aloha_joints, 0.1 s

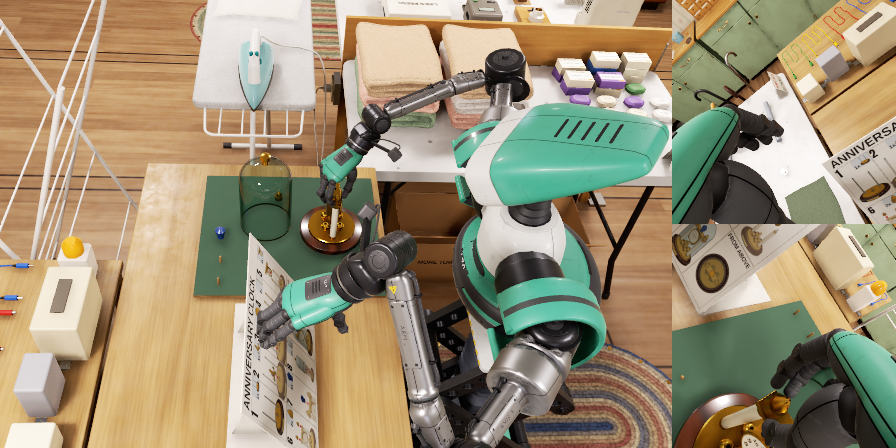R joints 79 113 -88 133 96 -41 -18, 336 -346 187, 0 -1 -100, 84 54 -1, 27, tips 15 26 125, 24 68 125, 6 68 126, -9 40 65, -21 40 59. L joints 89 53 -36 113 74 -115 45, 436 240 492, 0 0 -100, -100 0 0, 96, tips 15 12 123, 21 -106 124, 4 -106 125, -13 -107 122, -28 -104 102. Torso joints 293. Base. Camera 473 801 1336, -8 -67 -73, -100 4 7
[1.557, 0.933, -0.627, 1.978, 1.284, -2.000, 0.781, 1.00, 0.015, 0.012, 0.123, 0.021, -0.106, 0.124, 0.004, -0.106, 0.125, -0.013, -0.107, 0.122, -0.028, -0.104, 0.102, 1.375, 1.973, -1.540, 2.329, 1.677, -0.717, -0.311, 0.28, 0.015, 0.026, 0.125, 0.024, 0.068, 0.125, 0.006, 0.068, 0.126, -0.009, 0.040, 0.065, -0.021, 0.040, 0.059, 0.293, 0.000, 0.000, 0.000]

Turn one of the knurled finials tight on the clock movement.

[1.557, 0.933, -0.627, 1.977, 1.284, -2.000, 0.780, 1.00, 0.015, 0.012, 0.123, 0.021, -0.106, 0.124, 0.004, -0.106, 0.125, -0.013, -0.107, 0.122, -0.028, -0.104, 0.102, 1.422, 1.884, -1.555, 2.183, 1.995, -0.882, -0.864, 0.17, 0.015, 0.031, 0.125, 0.024, 0.063, 0.126, 0.006, 0.062, 0.126, -0.010, 0.040, 0.066, -0.021, 0.040, 0.059, 0.293, 0.000, 0.000, 0.000]
